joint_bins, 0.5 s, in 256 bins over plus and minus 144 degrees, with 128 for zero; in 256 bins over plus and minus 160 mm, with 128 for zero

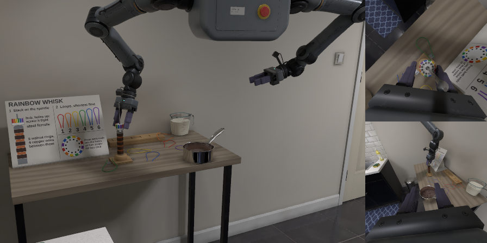R joints 63 88 -113 115 -10 47 -152, 288 -250 362, 7 96 -29, 100 -5 7, 43. L joints 71 40 -115 85 -75 -12 91, 365 358 171, -26 30 -92, 75 66 1, 48. Torso joints 675. Base. Camera -1199 575 617, 92 -30 -26, -30 -95 2

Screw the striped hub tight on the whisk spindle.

128 128 128 128 128 128 128 116 125 134 134 120 131 145 158 131 128 128 128 128
